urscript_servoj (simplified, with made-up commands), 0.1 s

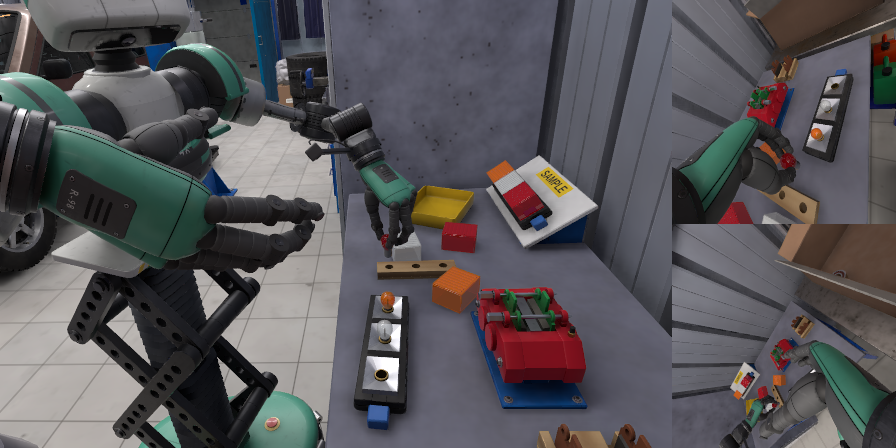R joints 23 62 21 106 105 -82 88, 460 -314 408, 15 98 -14, 78 -20 -60, 96, tips 15 -12 123, 21 106 124, 4 106 125, -13 107 122, -28 104 102. L joints 56 47 -57 119 51 -73 31, 464 82 130, 0 1 -100, -85 52 1, 17, tips 14 -29 124, 24 -61 126, 6 -63 125, -10 -40 59, -21 -40 54. Torso joints 303. Base. Camera 634 -587 513, -33 83 -45, 94 34 -8
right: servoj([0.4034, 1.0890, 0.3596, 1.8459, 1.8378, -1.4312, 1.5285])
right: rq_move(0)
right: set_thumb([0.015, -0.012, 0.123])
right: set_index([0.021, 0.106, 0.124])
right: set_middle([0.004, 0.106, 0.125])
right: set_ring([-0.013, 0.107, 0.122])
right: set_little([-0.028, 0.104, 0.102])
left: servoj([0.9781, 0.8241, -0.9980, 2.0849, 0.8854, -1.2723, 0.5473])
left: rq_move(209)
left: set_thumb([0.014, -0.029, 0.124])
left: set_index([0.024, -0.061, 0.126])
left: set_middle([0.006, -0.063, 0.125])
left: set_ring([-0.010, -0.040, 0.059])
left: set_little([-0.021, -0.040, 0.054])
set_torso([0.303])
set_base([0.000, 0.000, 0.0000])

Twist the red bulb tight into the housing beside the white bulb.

right: servoj([0.3997, 1.0870, 0.3625, 1.8469, 1.8370, -1.4316, 1.5274])
left: servoj([1.0384, 0.6045, -1.0857, 2.0041, 0.6846, -1.4220, 0.8174])
left: rq_move(247)
left: set_thumb([0.017, -0.050, 0.117])
left: set_index([0.021, -0.048, 0.121])
left: set_middle([0.005, -0.053, 0.121])
left: set_ring([-0.010, -0.041, 0.058])
left: set_little([-0.021, -0.041, 0.052])
